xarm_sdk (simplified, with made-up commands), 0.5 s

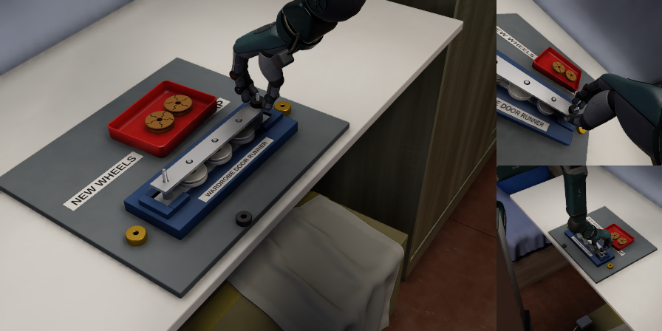R 224 -469 79, 1 -3 -100, 30 -95 3, 20, tips 15 29 124, 24 65 125, 7 64 125. Base. Camera 600 249 639, -34 -68 -65, -88 47 -3
arm.set_servo_cartesian([224.4, -468.9, 79.1, 178.0, 0.1, 17.7])
arm.set_gripper_position(179)
arm.move_thumb(15.4, 29.4, 124.2)
arm.move_index(23.8, 64.8, 125.3)
arm.move_middle(6.5, 64.4, 125.2)
base.move(0.0, 0.0, 0.0)

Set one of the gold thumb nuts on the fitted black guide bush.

arm.set_servo_cartesian([222.2, -469.3, 91.0, 178.0, 0.1, 17.7])
arm.set_gripper_position(314)
arm.move_thumb(15.2, 21.6, 124.3)
arm.move_index(23.9, 71.8, 125.3)
arm.move_middle(6.6, 72.7, 125.2)
